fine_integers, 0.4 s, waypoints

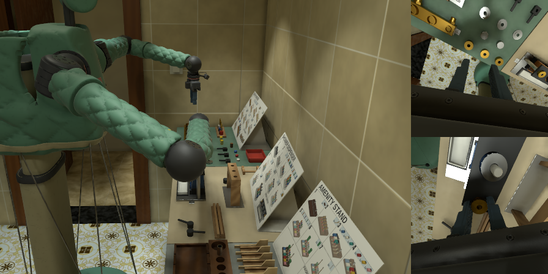R 553 -32 153, 0 0 -100, 86 52 0, 26. L 537 508 311, 0 0 -100, 28 -96 0, 35. Base. Camera 516 -1446 835, 4 93 -35, 100 -4 1
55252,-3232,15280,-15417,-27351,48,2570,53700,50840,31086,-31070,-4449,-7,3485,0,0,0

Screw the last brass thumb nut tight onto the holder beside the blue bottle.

55245,-3220,15262,-26198,-17428,-15,0,53688,50835,31087,-31069,-4448,-8,3485,-2,-2,1
